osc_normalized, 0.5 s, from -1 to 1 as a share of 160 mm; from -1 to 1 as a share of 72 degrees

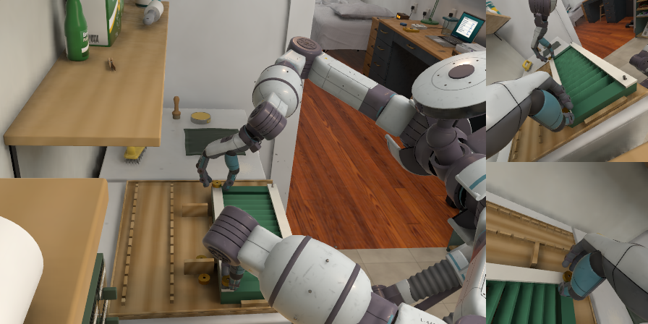R 743 -164 79, 5 -2 -100, 91 -41 6, 39, tips 22 28 153, 34 87 155, 9 88 155. L 742 249 77, 0 -4 -100, 4 100 -4, 12, tips 25 -46 152, 33 -73 153, 9 -84 155. Base. Camera 873 1059 825, -14 -87 -48, -99 13 7

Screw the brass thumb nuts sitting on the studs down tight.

[-0.002, -0.020, 0.000, 0.001, 0.006, -0.014, 0.91, 0.001, 0.052, 0.002, 0.000, -0.055, 0.001, 0.000, -0.055, 0.000, 0.000, 0.000, 0.000, 0.000, 0.000, 0.000, 0.71, 0.043, 0.081, 0.024, 0.002, -0.041, 0.004, -0.001, -0.070, 0.013, 0.000, 0.000, 0.000]
